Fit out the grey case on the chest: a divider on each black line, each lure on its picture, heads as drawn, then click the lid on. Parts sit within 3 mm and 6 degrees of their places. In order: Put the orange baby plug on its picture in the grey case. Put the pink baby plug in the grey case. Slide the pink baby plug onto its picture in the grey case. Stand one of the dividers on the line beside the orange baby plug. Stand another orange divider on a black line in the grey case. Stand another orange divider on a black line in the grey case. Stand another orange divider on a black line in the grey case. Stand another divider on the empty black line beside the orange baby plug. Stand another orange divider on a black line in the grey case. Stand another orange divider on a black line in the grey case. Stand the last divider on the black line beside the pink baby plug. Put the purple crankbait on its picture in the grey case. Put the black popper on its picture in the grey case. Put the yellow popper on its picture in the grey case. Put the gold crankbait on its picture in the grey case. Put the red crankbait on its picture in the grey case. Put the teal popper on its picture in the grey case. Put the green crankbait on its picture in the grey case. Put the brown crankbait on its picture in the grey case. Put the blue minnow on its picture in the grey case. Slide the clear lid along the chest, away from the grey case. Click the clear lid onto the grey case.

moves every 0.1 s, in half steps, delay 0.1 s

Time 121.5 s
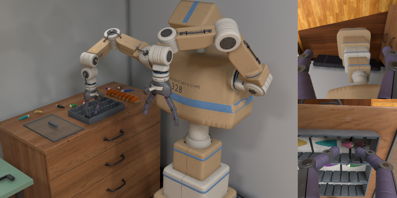C522 R419697694500600500434500425029t500477646i500522647e450604730 L506637548500600500425500566126t500575646i500426647e564564558

R503480501
R503494501
hold
hold
Rt500499500
Rt500487502i500512502
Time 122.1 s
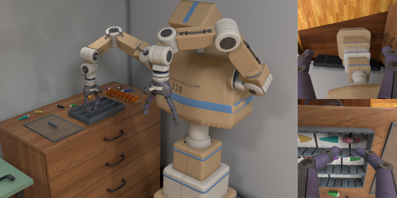C522 R419694694500600500434500425029t500477646i500523647e451603731 L506637548500600500425500566126t500575646i500426647e564564558

Rt500461501i500539502
Rt500438491i500565491
Rt500437479i500567480
Ri500547479
Rt500480486i500523485
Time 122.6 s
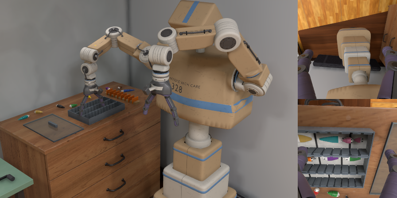C522 R419694694500600500434500425126t500407634i500594635e451603731 L506637548500600500425500566126t500575646i500426647e564564558

hold
hold
Rt500498498
R497500492498500501500
R471500461491500508500
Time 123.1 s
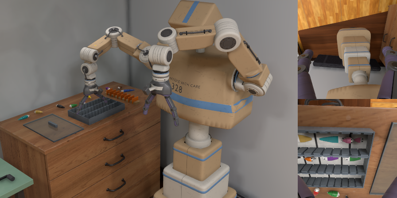C522 R418694694500600500434500425126t500398627i500602629e451603730 L506637548500600500425500566126t500575646i500426647e564564558

R443504432483498515500
R438514423482498516500
R445520431483500515500
R468514456489500509500
R490506485496500505500
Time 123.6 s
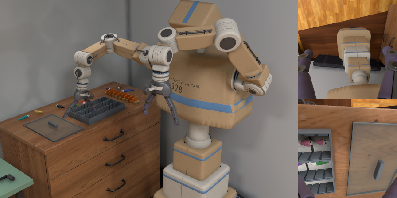C522 R404697676489598486435482426126t500398627i500602629e444612725 L506637548500600500425500566126t500575646i500426647e564564558

hold
hold
R503500501
hold
R504510500
R506528499498498501500
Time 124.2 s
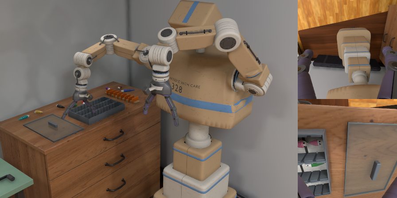C522 R404697676488598486436481426126t500398627i500602629e444612725 L506637548500600500425500566126t500575646i500426647e564564558

R504536500
R503530501
R501518497
R499506494
R495502492
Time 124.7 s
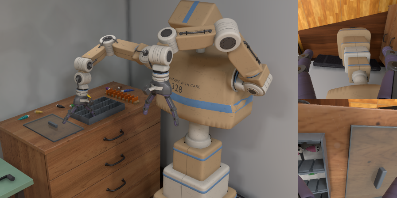C522 R404704676488598485436481425126t500397626i500602629e443614724 L506637548500600500425500566126t500575646i500426647e564564558

R494500490t500501500
R495500492
R493500493t500502500
R493502493t500501500
R495502492
